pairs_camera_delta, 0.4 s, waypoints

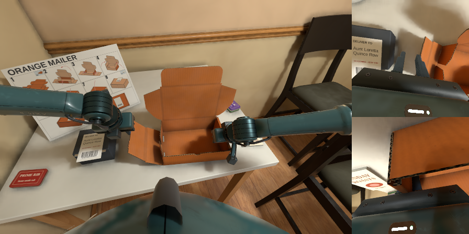R 181 86 623, -5 24 97, -100 7 -7, 9. L -189 54 543, -4 37 93, 99 -8 7, 27. Base. Head -3 46. Camera 527, 0 -70 -71

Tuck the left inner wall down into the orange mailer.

R: position x=+2 y=+2 z=+6 rotation rx=+1.3 ry=+0.2 rz=+0.1 grip=-2 | L: position x=+41 y=-20 z=-17 rotation rx=+6.7 ry=-0.8 rz=+0.5 grip=+30 | base forward=+0 left=+0 turn_left=+0.0
